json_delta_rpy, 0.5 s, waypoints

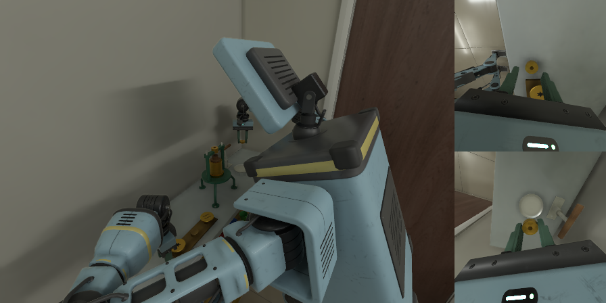R 557 -352 195, 1 1 -100, 80 60 1, 30. L 388 319 54, 0 0 -100, 99 -15 0, 46. Base. Camera -58 530 636, 58 -70 -43, -78 -63 -3

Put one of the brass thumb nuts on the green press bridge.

{"right": {"position": {"x": -7.4, "y": 171.0, "z": 116.0}, "rotation": {"roll": 0.3, "pitch": 0.0, "yaw": 31.8}, "grip": 0.22}, "left": {"position": {"x": -0.2, "y": 0.1, "z": -0.1}}, "base": {"forward": -0.2, "left": -0.1, "turn_left": 0.0}}
